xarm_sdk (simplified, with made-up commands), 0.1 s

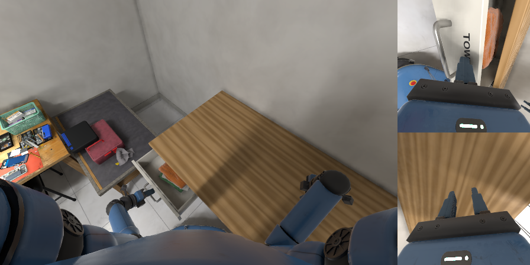R 318 -445 994, 13 -15 -98, -94 28 -17, 38. L 354 294 741, 55 -50 -66, 31 -62 72, 0. Base. Head 3 54. Camera 100 5 1713, 58 3 -81, 5 -100 0
right.set_servo_cartesian([318.0, -445.2, 994.4, -170.0, -6.1, -107.8])
right.set_gripper_position(341)
left.set_servo_cartesian([353.9, 293.6, 741.1, 132.5, -10.8, 38.0])
left.set_gripper_position(0)
base.move(0.0, 0.0, 0.0)
head.move(2.9, 54.4)

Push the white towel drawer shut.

right.set_servo_cartesian([319.5, -445.7, 993.6, -170.1, -6.1, -107.7])
left.set_servo_cartesian([377.9, 272.9, 740.8, 132.1, -10.9, 37.9])
base.move(-0.1, 0.0, 0.0)
head.move(2.8, 54.4)
